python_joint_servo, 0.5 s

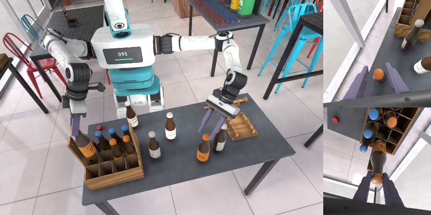R joints 128 1 -128 56 -64 94 103, 591 -149 367, 19 -38 -90, 90 44 0, 29. L joints 121 69 -123 80 -54 63 -48, 559 392 253, 37 -43 -82, -76 -65 0, 48. Torso joints 352. Base. Camera 1031 239 936, -68 -5 -73, 1 100 -7
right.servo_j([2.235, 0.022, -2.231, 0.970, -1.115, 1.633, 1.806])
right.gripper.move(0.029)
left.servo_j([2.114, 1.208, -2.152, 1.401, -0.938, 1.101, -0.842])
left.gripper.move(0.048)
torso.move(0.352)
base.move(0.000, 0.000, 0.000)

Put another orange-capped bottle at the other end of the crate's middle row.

right.servo_j([2.189, 0.083, -2.201, 1.051, -1.182, 1.596, 1.852])
right.gripper.move(0.020)
left.servo_j([2.116, 1.211, -2.152, 1.403, -0.940, 1.101, -0.842])
